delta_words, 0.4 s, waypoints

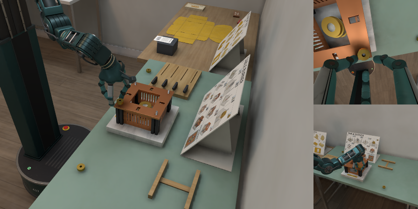R -133 623 818, 0 100 0, -88 0 -47, 43, tips 0 -30 153, 25 15 152, -26 15 153. Base. Camera 768, 3 62 78, 100 -5 0

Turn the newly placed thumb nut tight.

R right 9 near 41 ccw 1 close 1t500501499i501500500m500500500 B500500500
